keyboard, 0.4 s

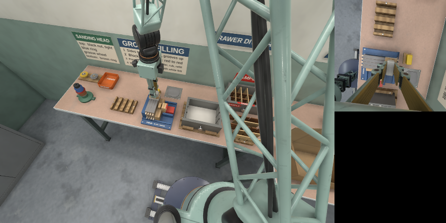R -77 627 523, 1 100 0, 24 0 97, 24. Camera 761, 0 85 53, 100 0 0

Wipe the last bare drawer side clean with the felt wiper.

> a5 f2 s20 k2 x13
